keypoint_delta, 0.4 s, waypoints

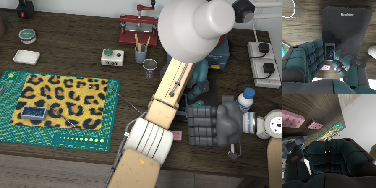R 152 744 465, -90 37 24, -42 -53 -73, 51, tips 0 -106 175, 43 -29 118, 14 -29 118, -14 -29 118, -43 -29 118. L 167 780 594, -1 100 0, 100 1 -3, 40, tips 0 35 180, 43 -31 184, 14 -31 184, -14 -31 184, -43 -31 184. Camera 855, 3 80 60, 100 -4 0

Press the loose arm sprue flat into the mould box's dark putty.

R499501500502504504498499497t500500499i500500500m500500500r500500500l500500500 L500500500504500500495500500t500500500i500500500m500500500r500500500l500500500
